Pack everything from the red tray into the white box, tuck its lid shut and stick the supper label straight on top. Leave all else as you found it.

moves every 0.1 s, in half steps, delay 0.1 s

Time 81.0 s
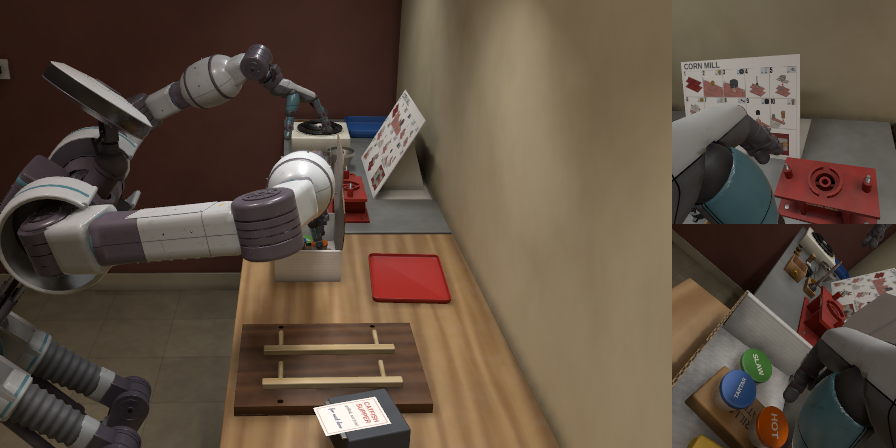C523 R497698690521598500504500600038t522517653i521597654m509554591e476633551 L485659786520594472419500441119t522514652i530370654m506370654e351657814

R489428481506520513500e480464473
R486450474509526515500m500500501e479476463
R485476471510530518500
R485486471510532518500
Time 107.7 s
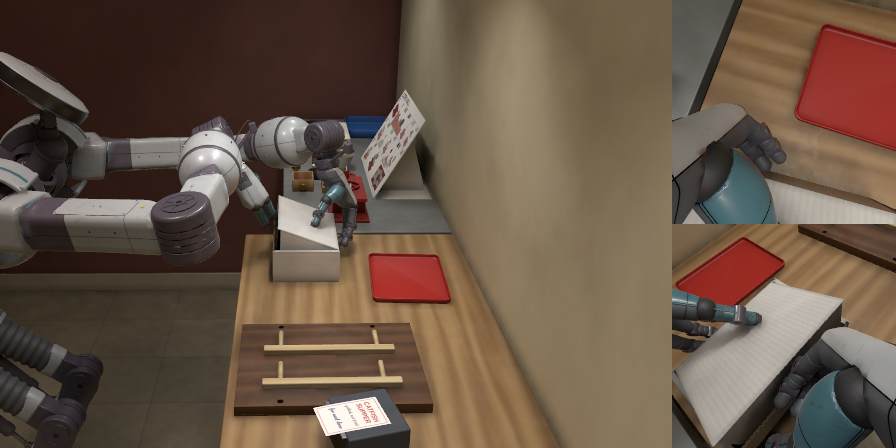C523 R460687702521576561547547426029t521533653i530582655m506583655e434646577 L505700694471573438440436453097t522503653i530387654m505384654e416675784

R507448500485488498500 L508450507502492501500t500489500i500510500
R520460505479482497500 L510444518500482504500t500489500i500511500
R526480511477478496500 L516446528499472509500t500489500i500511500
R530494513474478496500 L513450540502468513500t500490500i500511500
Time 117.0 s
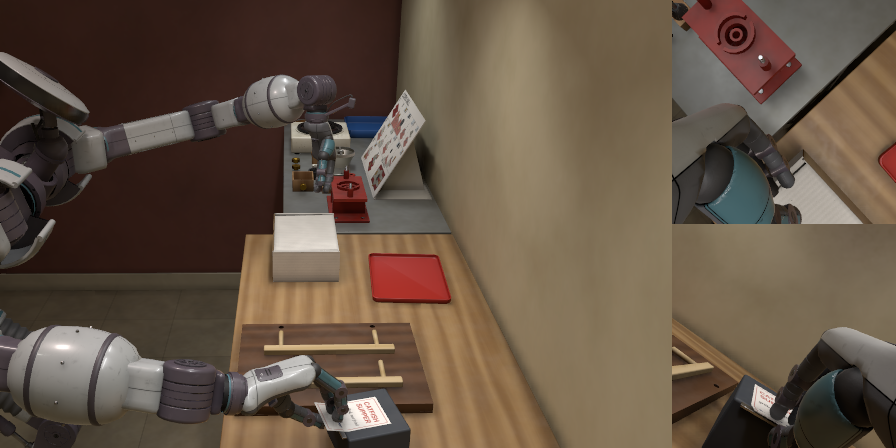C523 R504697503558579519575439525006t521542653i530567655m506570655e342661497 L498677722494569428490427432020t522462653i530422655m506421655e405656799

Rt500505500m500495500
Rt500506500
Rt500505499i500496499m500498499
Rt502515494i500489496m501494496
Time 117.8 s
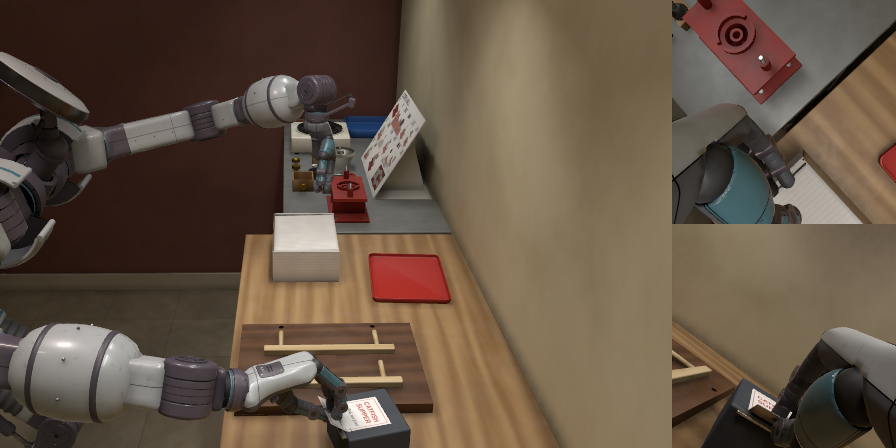C523 R506694503559579519575438525000t521550652i527565654m506565654e343661497 L498677723494569428490427432020t522462653i530422655m506421655e405656800

R510472503
R512464503
R514460504
R517458503
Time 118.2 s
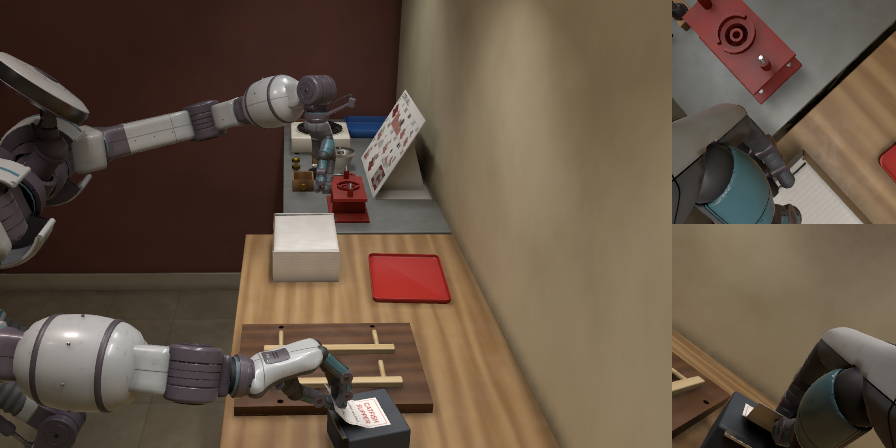C523 R508688504558579519575439525000t520549652i525564654m506564654e345660498 L498677722494569428490427432020t522462653i530422655m506421655e405656799

R518456506
R518456506
R516456512
R507458527
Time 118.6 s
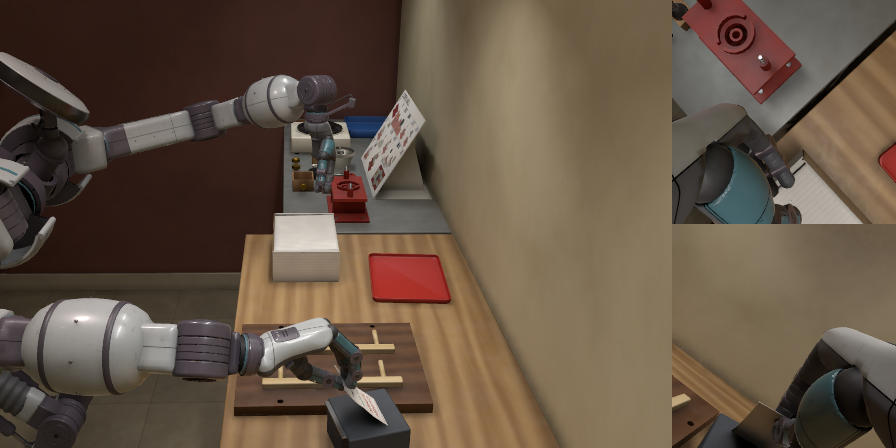C523 R511679505558579519575439525000t520549652i525564654m506564654e348658498 L498677722494569428490427432020t522462653i530422655m506421655e405656799

R496462549499502497500
R488470574499504497500i504482492
R485476596500506496500
R485484603500506496500
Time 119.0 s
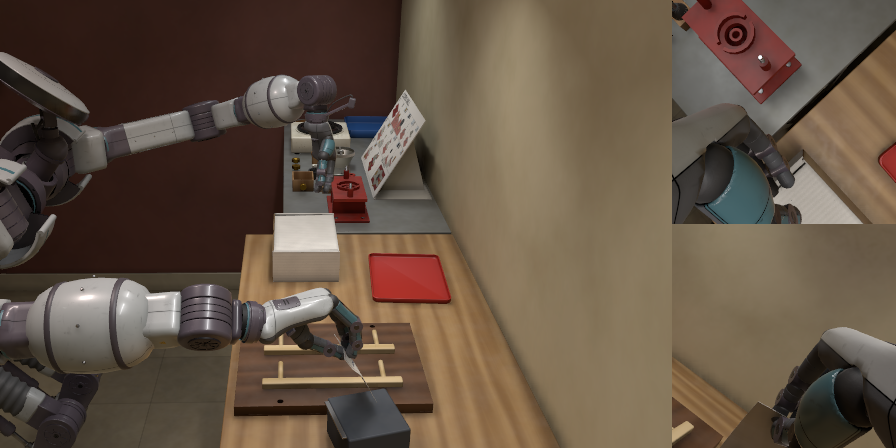C523 R511672517560578517575438523000t524549652i534562654m506565654e347657498 L498677722494569428490427432020t522462653i530422655m506421655e405656799

R486490601501504498500t498523490i492490495
R487494600501504498500
R487494597502504497500t502518492i494488494m500497499
R487494597502504497500
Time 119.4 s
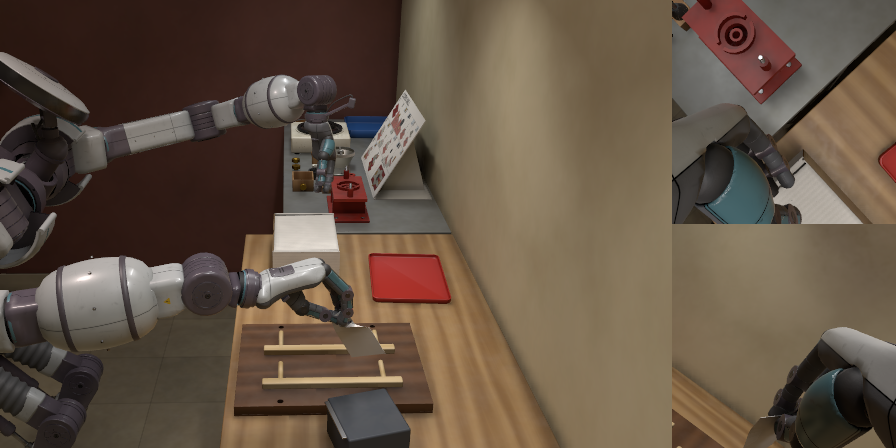C523 R508669539562577515574436520000t520554650i530563654m506560651e345657498 L498677722494569428490427432020t522462653i530422655m506421655e405656799

R486496601501506498500t504517493i498484492
R486498606501506498500
R485498607501506498500
R485498607502506497500
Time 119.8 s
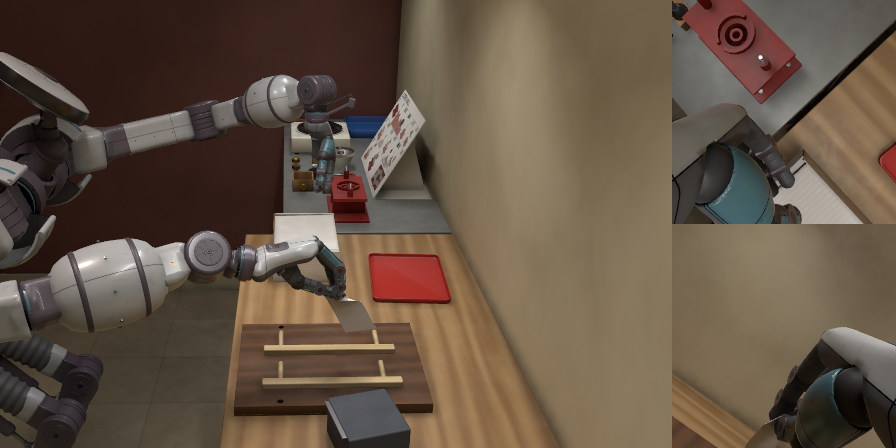C523 R505668564564576512574435516000t520554650i530563653m505560652e349656499 L498677722494569428490427432020t522462653i530422655m506421655e405656799

R485498607500506496500t505517493m501498499
R487498608499504497500
R486498610501504498500
R486500610501504498500e562486525
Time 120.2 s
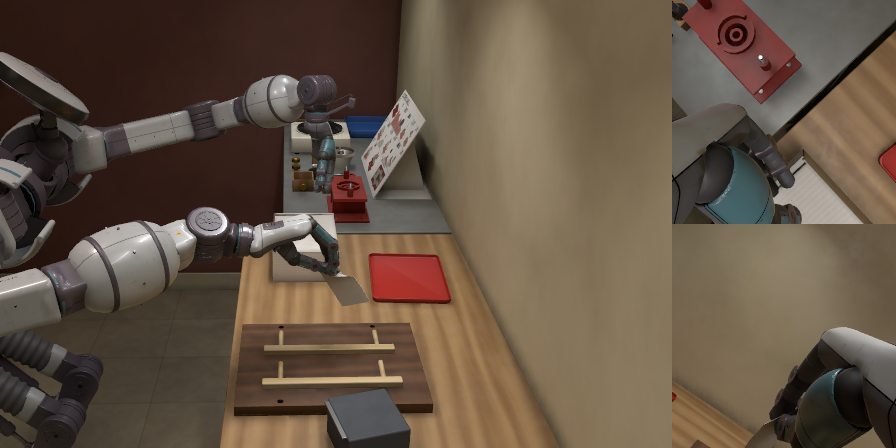C523 R502668588567574510573433513000t520554650i530563654m506561652e360655502 L498677722494569428490427432020t522462653i530422655m506421655e405656799

R486500610501506498500e569478529
R486498610499506497500
R483500611499504497500
R484502609501504498500e582486546
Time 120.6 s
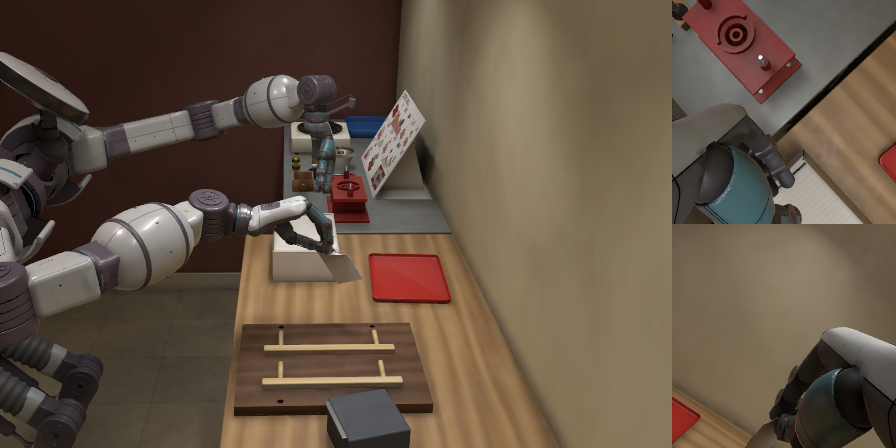C523 R499667612568573508572431510000t520554650i530563654m506561652e376651509 L498677722494569428490427432020t522462653i530422655m506421655e405656799

R487502608501504498500e585480553
R486500610e589482562
R486502610498502499500e589484569
R486502610499504497500e589482574
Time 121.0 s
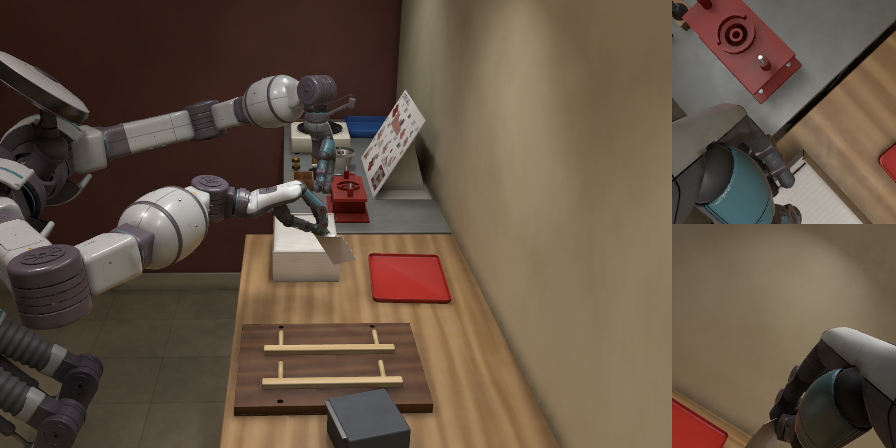C523 R496668635569572506571430508000t520554650i530563654m506561652e395648521 L498677722494569428490427432020t522462653i530422655m506421655e405656799

R486502610t506516493i499482492m500498500e586482582
R484502609500502500500e582488588
R484502609500502500500e579490594
R486502610501502498500e575486598
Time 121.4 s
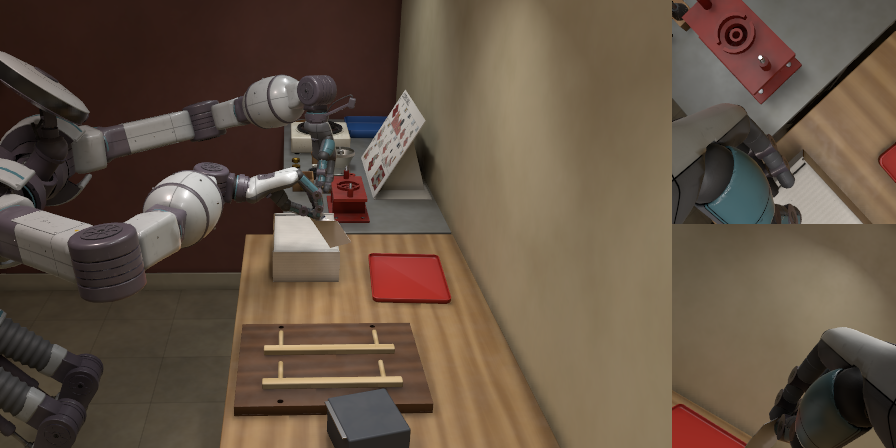C523 R493668656570571505571430506000t520554650i530563654m505560652e409645535 L498677722494569428490427432020t522462653i530422655m506421655e405656799

R487502608e568484605
R486502606498502499500e562490600
R486502599e553494599
R488506586e542498586
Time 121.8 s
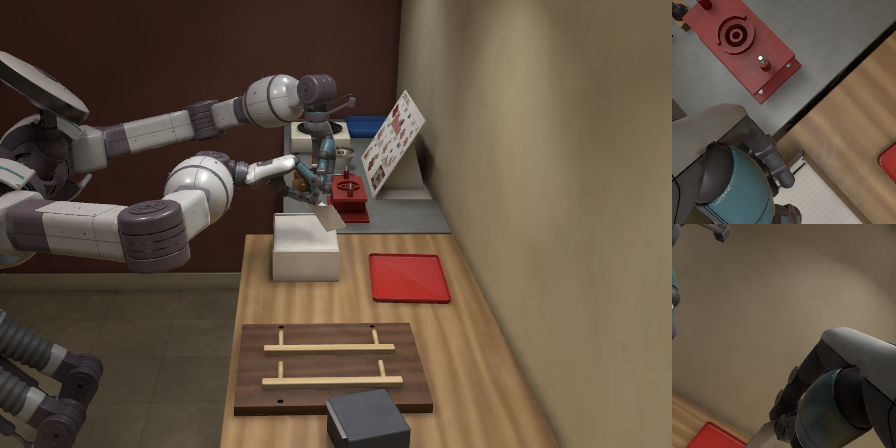C523 R490669682571571504571429505000t520554650i530563654m505560652e427643561 L498677722494569428490427432020t522462653i530422655m506421655e405656799

R491500569e530494571
R491504546e519498546 L498502499
R497500521t508517493i499482491m501499500
hold
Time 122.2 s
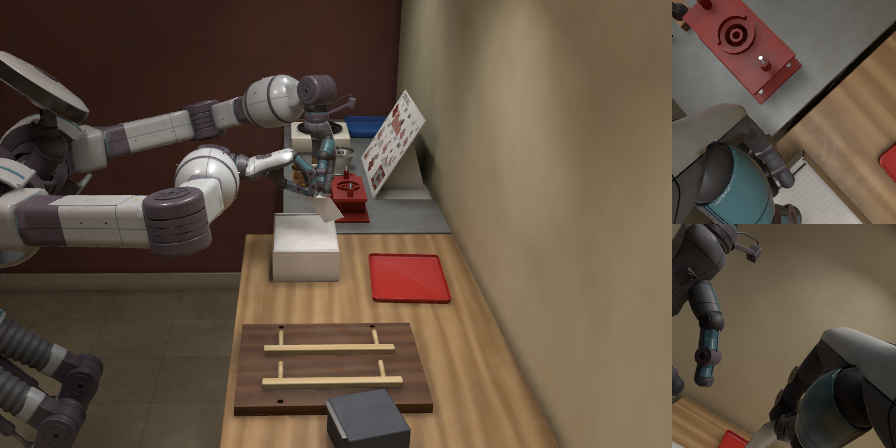C523 R489669692571571504570429505000t520554650i530563654m505560652e431642572 L498677722494569428490427432020t522462653i530422655m506421655e405656799

hold
hold
R500500500509508501500
R499500502515518502500
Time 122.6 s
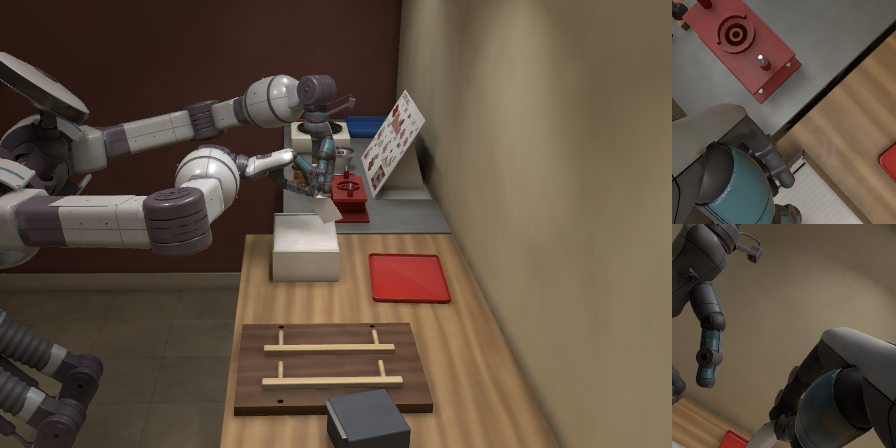C523 R489669692571570504570429504000t520554650i530563654m506561652e431642572 L498677722494569428490427432020t522462653i530422655m506421655e405656799

R501502503519524504500
R502500504521528503500e517518545
R502502504521530503500
R501500503521530503500
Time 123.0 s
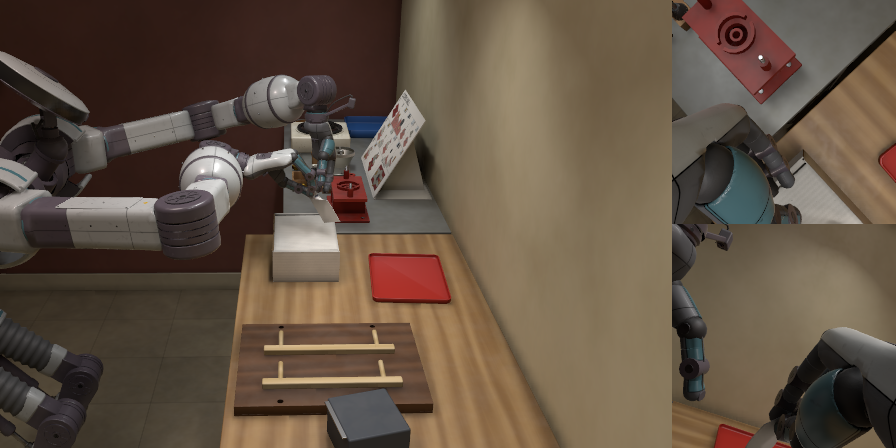C523 R489669693569572502570433477000t520554650i530563654m506561652e436647582 L498677722494569428490427432020t522462653i530422655m506421655e405656799

R502500501524530503500i499481490m500500501e514522550
R501500503524530503500e512506551
R501502505521530503500e503442550
R501500505521530503500e490378552 Le500498500
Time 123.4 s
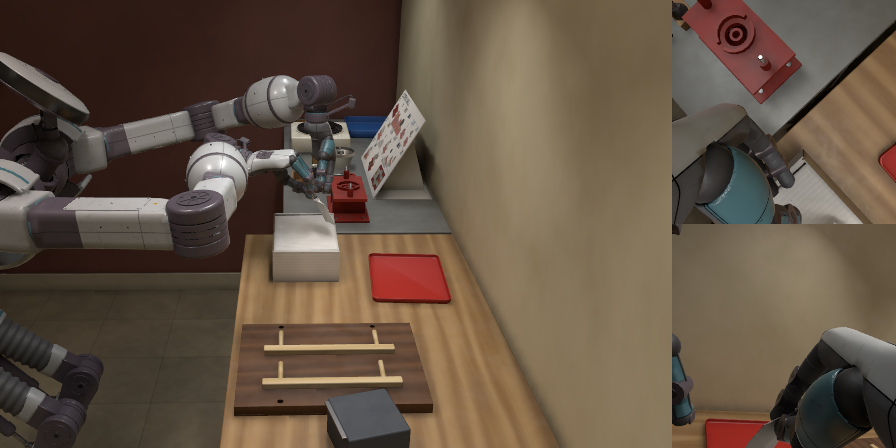C523 R489670693568573500565440454000t520554650i529563653m505560652e438650589 L498677722494569428490427432020t522462653i530422655m506421655e405656799

R499494502521530503500e480368553
R497496501520528505500t509517493i500480490e480400549
R500500500518524506500e485436540
R503500499514520504500e490460529
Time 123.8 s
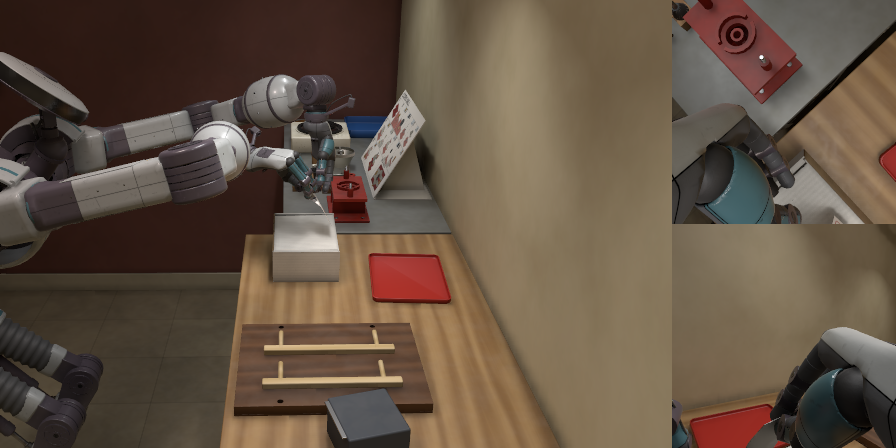C523 R489670693566575498553451431000t520554650i529563653m505561652e434624601 L497677722494569428490427432020t522462653i530422655m506421655e405656800

hold
hold
hold
hold
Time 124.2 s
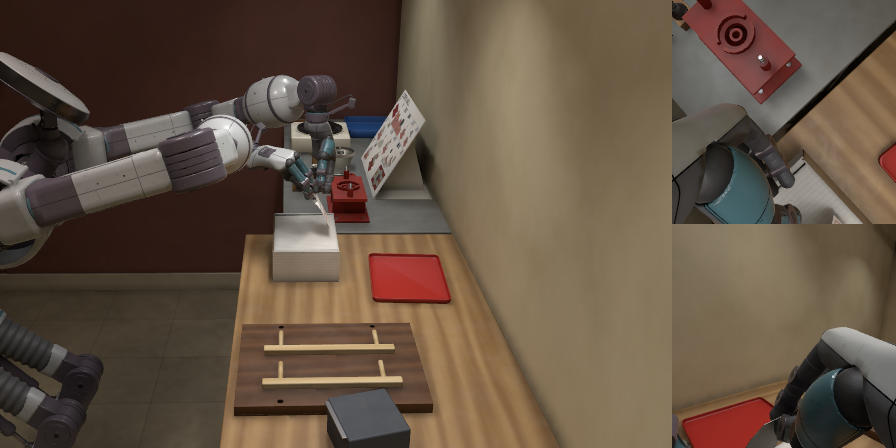C523 R490670693566575497550453427000t520554650i530563653m505561652e434622603 L498677722494569428490427432020t522462653i530422655m506421655e405656799

hold
Le495478504
Rt510516494 Le488458509
R500498500502502501500 L500498500e486446508
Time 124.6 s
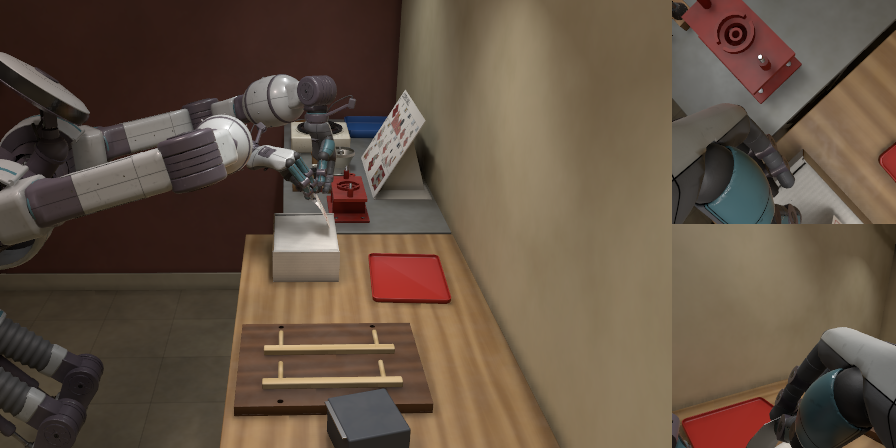C523 R490670693566575497550453427000t520554650i530563653m505561652e434622603 L498677722494569428490427432020t522462653i530422655m506421655e405654800

Le487448506
R500500500500500500500 Le487450506
R500504500 Le487452502
Le486446501
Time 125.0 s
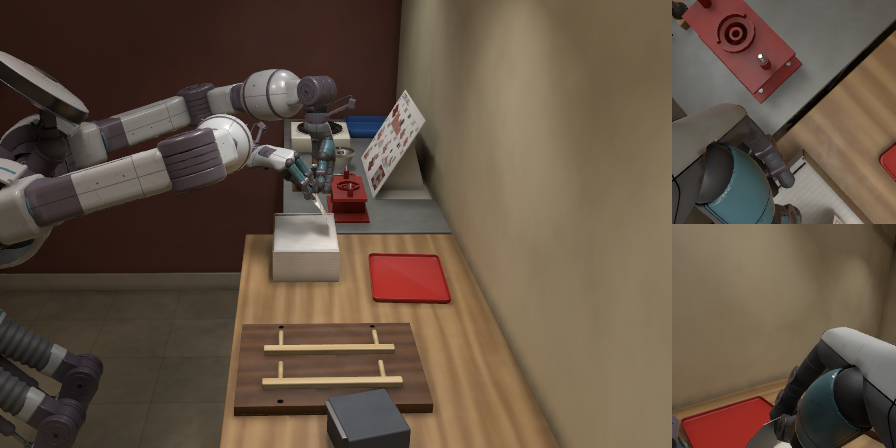C523 R490669693565575497550454427000t520554651i530563653m505561652e434622603 L498677722494569427490427432020t522462653i530422655m506421655e402644801

L498502499e487452499
Rt511516493i499479489m501501501 Le490446494
Le491450492
Le492460493
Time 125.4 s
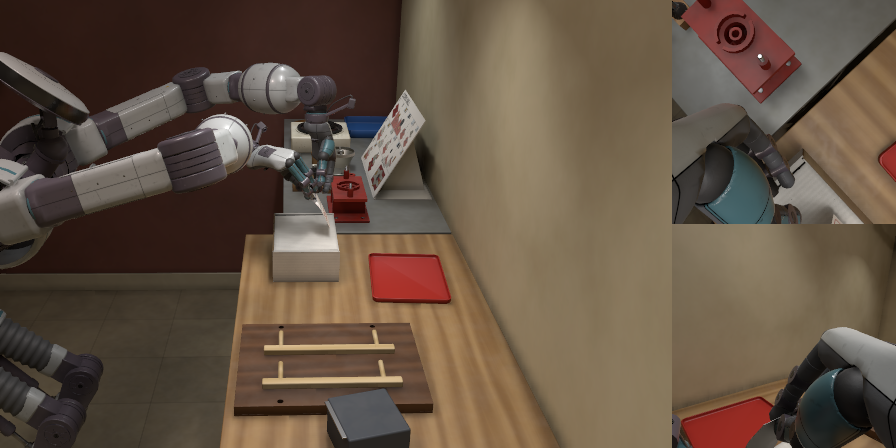C523 R490670693565576497550454427000t520554651i530563653m506561652e434622603 L498677722494569427490427432020t522462653i530422655m506421655e399630801

hold
hold
hold
hold
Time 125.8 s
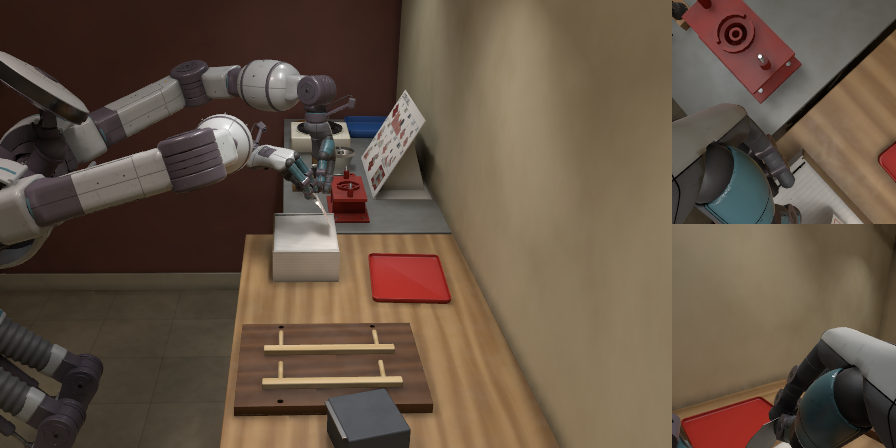C523 R490670693565576497550454427000t520554651i531563653m506561652e434622603 L498677722494569428490427432020t522462653i530422655m506421655e398627800

hold
R499512502498500499500e500498504 L503504488
R496526502498500496500e500498512 L504508477
R490536501499500495500e500496516 L506512471
R482538499499500495500e497488517 L506510471500498500500
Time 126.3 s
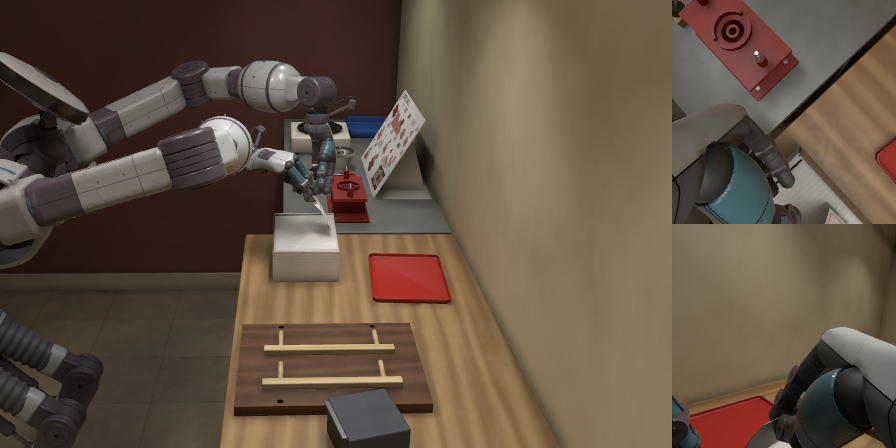C523 R489673694566575496549452427000t520554651i531563653m506561652e434621605 L498678720494569428490427432020t522462653i530422655m506421655e399628799

R472538500499500495500e495482520 L504510470
R466538498499500495500t511516494i498479489m500498500e495484525 L503510472
R469538498500500496500e495484525 L505510473
R472536497e496488519 L506510471
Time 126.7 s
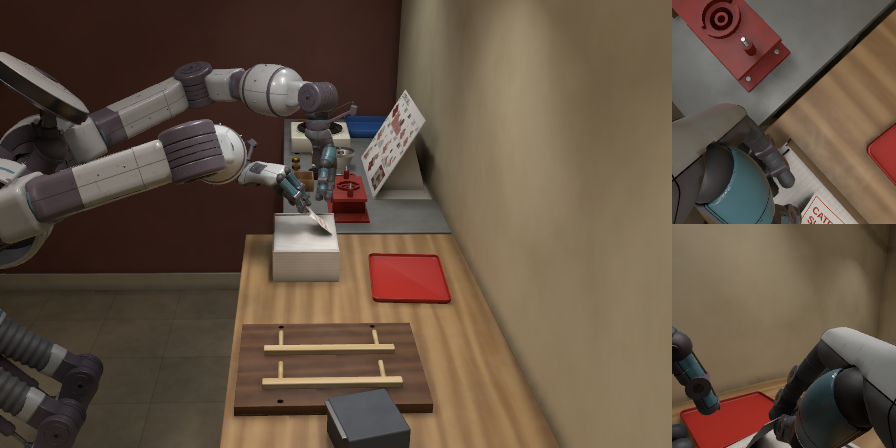C523 R484680693570571496547450428000t520553651i531563653m506562653e433618609 L499680714495569428490427432020t522462653i530422655m506421655e402628796

R476534497e500498516 L506510471
R482532499500502504500t512517493m500499499e503506511 L506510471
R489528498499502506500e504510505 L506508471
R493522500e504510505 L505510473
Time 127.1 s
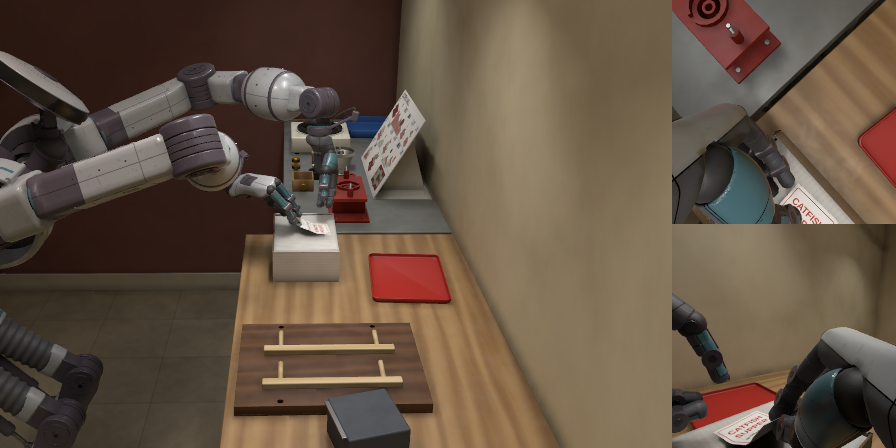C523 R479688693570571496547450427000t520553651i531563653m506561653e433618612 L500682707495569428490427432020t522462653i530422655m506421655e405628793

R497512501501500503500 L503506483500498500500
hold
hold
hold
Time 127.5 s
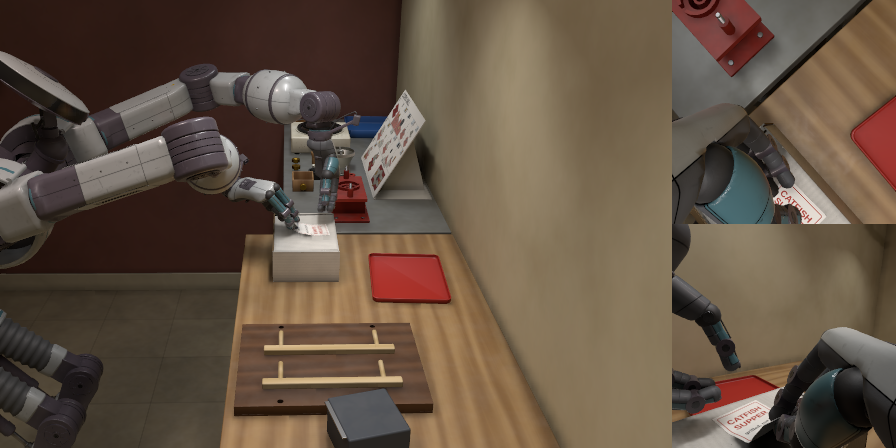C523 R478691693569572496548451427000t520554651i531563653m505562653e433619613 L501683703495569428491427432020t522462653i530422655m506421655e407628791

R502500501499504502500e495490516
R502500501499510502500e492480525
R502500504500512500500t513516493i498478488e492480530
R502500504500512500500e492482530
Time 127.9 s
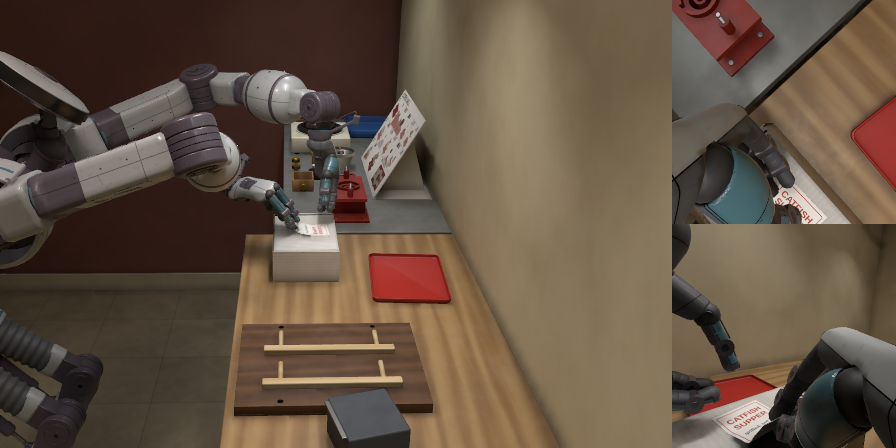C523 R478691693568573493545451426000t520554651i531563653m505562653e433617616 L501683703495569428491427432020t522462653i530422655m506421655e407628791

hold
R502502501500504500500
Re498496508
hold
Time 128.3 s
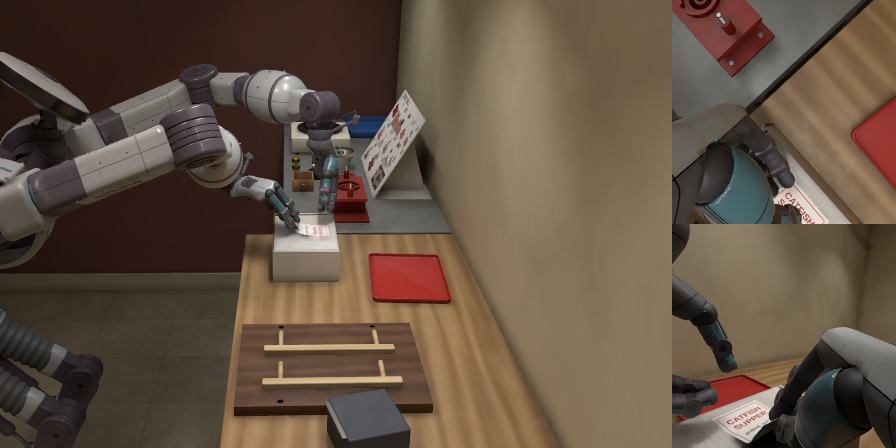C523 R478691693568573489541451423000t520553651i531563653m506562653e432615620 L501683704495569428491427432020t522462653i530422655m506421655e407628791

hold
hold
hold
L502508478
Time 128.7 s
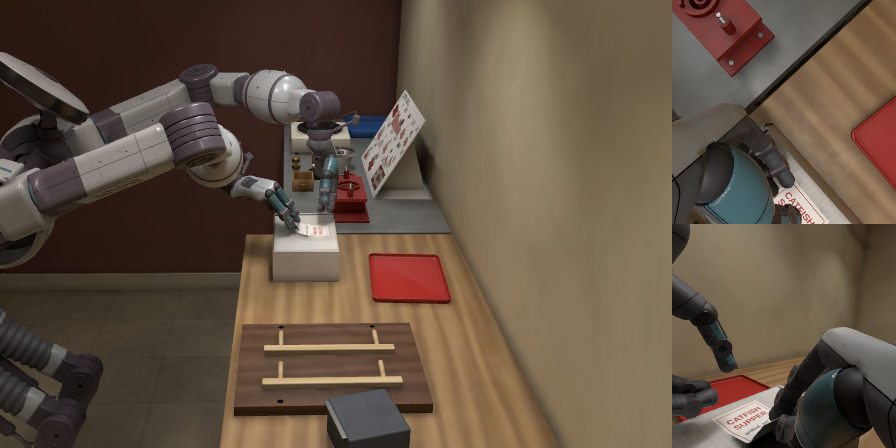C523 R478691693568573489541451423000t520553651i530562653m506562653e431614620 L501683704495569428491427432020t522462653i530422655m506421655e407628791

L503514453
L504520435e526498464
L504522435e526500464
L504524446e523504469
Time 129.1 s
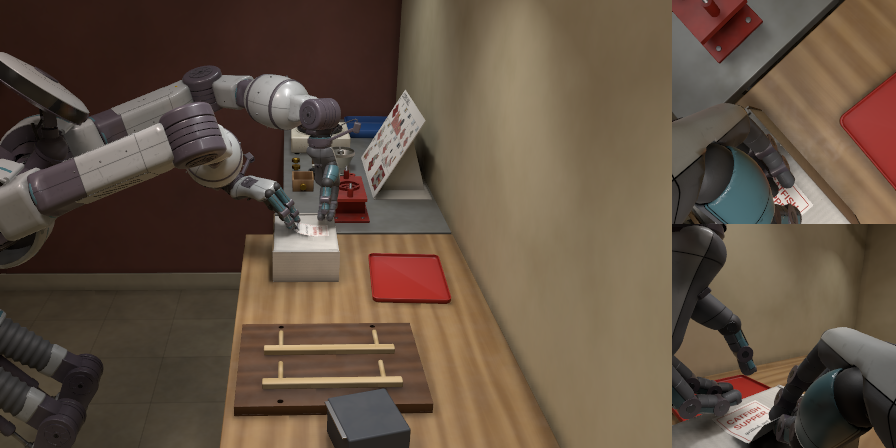C523 R478691693568573489541451423000t520553651i531563653m506562653e431614620 L501686693495569428491428432020t522462653i530422655m506421655e410628786

L502526462e518508478
L501520479e508506491
L498512492
hold
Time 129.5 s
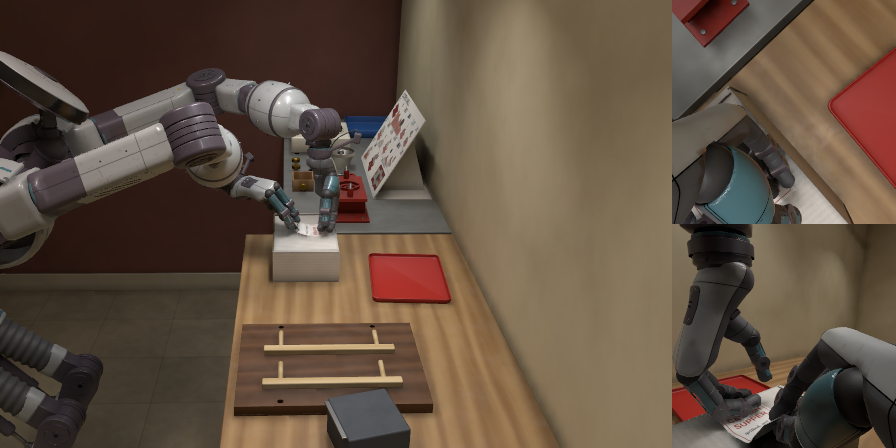C523 R478691693568573489541451423000t520553651i530563653m506561653e431614620 L501690686495569428491428431019t522462653i530422655m506424654e414629781

hold
hold
R500500500t507508497i499489495m501500500 L498508499m500496501
Rt499500500i500499500m500500501 L497510498m499495501
